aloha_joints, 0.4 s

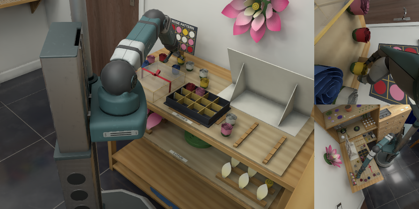R joints -63 71 61 -8 -58, 446 697 62, 67 19 -72, -26 97 1, 26, tips 15 18 124, 15 75 125, 6 43 70. Torso joints 636. Base. Camera 38 -822 859, 15 79 -59, 99 -15 5
[-1.091, 1.246, 1.062, -0.135, -1.012, 0.27, 0.015, 0.018, 0.124, 0.015, 0.075, 0.125, 0.006, 0.043, 0.070, 0.636, 0.000, 0.000, 0.000]

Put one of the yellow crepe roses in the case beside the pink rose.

[-1.097, 1.078, 1.225, -0.131, -1.011, 0.11, 0.015, 0.022, 0.123, 0.016, 0.070, 0.125, 0.006, 0.043, 0.069, 0.636, 0.000, 0.000, 0.000]
